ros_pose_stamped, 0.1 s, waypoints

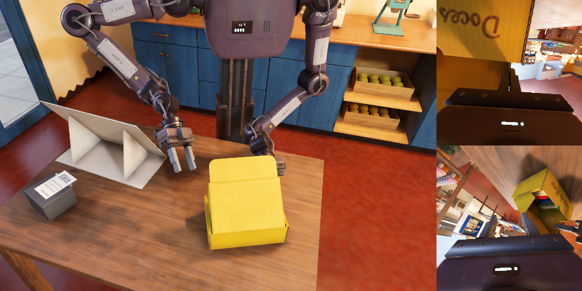R 395 -242 212, 77 22 -60, -56 70 -45, 54. L 434 43 116, 100 1 -8, -2 100 -3, 2. Base. Camera 1071 -226 844, -77 10 -63, 12 99 1
right_pose: {position: {x: 0.3949, y: -0.2417, z: 0.2117}, orientation: {x: -0.382, y: 0.810, z: -0.072, w: 0.439}}
right_gripper: {position: 0.0538}
left_pose: {position: {x: 0.4336, y: 0.0434, z: 0.1161}, orientation: {x: -0.017, y: 0.734, z: -0.006, w: 0.679}}
left_gripper: {position: 0.0017}
base: {forward: 0.0000, left: 0.0000, turn_left: 0.000}

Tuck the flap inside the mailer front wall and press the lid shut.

right_pose: {position: {x: 0.4065, y: -0.2285, z: 0.2317}, orientation: {x: -0.474, y: 0.798, z: -0.083, w: 0.364}}
left_pose: {position: {x: 0.4340, y: 0.0431, z: 0.1152}, orientation: {x: -0.016, y: 0.737, z: -0.009, w: 0.675}}
left_gripper: {position: 0.0003}
base: {forward: -0.0003, left: 0.0001, turn_left: 0.001}
